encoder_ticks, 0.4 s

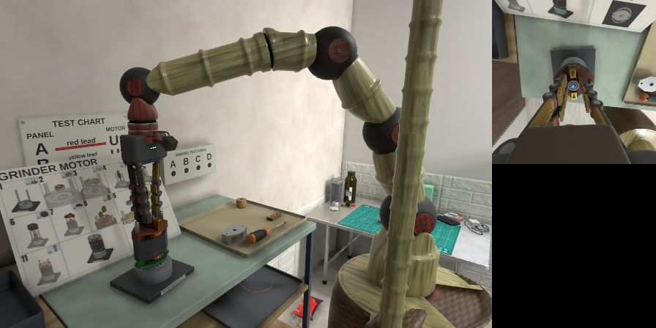R joints -54 18 12 75 0 74 35, 406 516 177, 0 0 -100, 32 -95 0, 27. Torso joints 64. Camera -244 781 440, 74 -64 -22, -65 -76 0
1434,2258,2189,2896,2048,2891,2449,27,64

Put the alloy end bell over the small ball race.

1433,2258,2181,2887,2048,2907,2450,30,64
